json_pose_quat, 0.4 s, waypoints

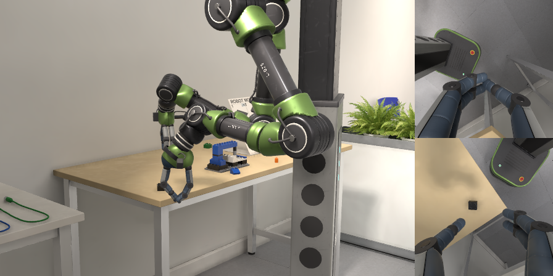R 431 -165 943, 0 0 -100, -55 84 0, 65, tips 0 -42 145, 12 40 146, -12 41 146. L 253 193 882, 0 0 -100, 94 35 0, 0, tips 0 6 144, 12 -3 146, -12 -3 146. Base. Camera -267 1553 1310, 30 -94 -17, -95 -30 0
{"right": {"position": [0.431, -0.165, 0.943], "rotation": [0.002, 0.287, -0.958, 0.001], "gripper": 0.065, "thumb": [0.000, -0.042, 0.145], "index": [0.012, 0.040, 0.146], "middle": [-0.012, 0.041, 0.146]}, "left": {"position": [0.253, 0.193, 0.882], "rotation": [0.000, 0.571, 0.821, 0.000], "gripper": 0.000, "thumb": [0.000, 0.006, 0.144], "index": [0.012, -0.003, 0.146], "middle": [-0.012, -0.003, 0.146]}, "base": [0.000, 0.000, 0.000]}

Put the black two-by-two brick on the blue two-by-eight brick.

{"right": {"position": [0.465, -0.193, 0.846], "rotation": [0.000, 0.211, -0.978, 0.001], "thumb": [0.000, -0.041, 0.145], "index": [0.012, 0.041, 0.146], "middle": [-0.012, 0.041, 0.147]}, "left": {"position": [0.253, 0.192, 0.882], "index": [0.012, -0.001, 0.145], "middle": [-0.012, -0.001, 0.145]}}
